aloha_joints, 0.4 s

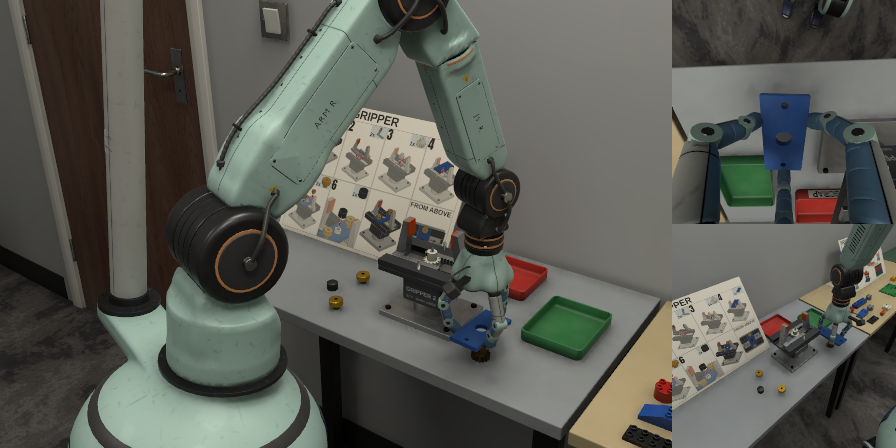R joints 3 29 122 1 21 -79, 393 -19 843, 1 0 -100, 25 97 0, 74, tips 0 -35 147, 30 18 146, -56 32 148. Torso joints 280. Base. Camera -366 -781 1562, 48 75 -44, 83 -55 -3
[0.044, 0.511, 2.127, 0.016, 0.363, -1.379, 0.52, 0.000, -0.035, 0.147, 0.030, 0.018, 0.146, -0.056, 0.032, 0.148, 0.280, 0.000, 0.000, 0.000]

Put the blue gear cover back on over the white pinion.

[0.008, 0.299, 2.110, 0.001, 0.590, -1.337, 0.41, 0.000, -0.024, 0.144, 0.018, 0.008, 0.142, -0.043, 0.025, 0.149, 0.280, 0.000, 0.000, 0.000]
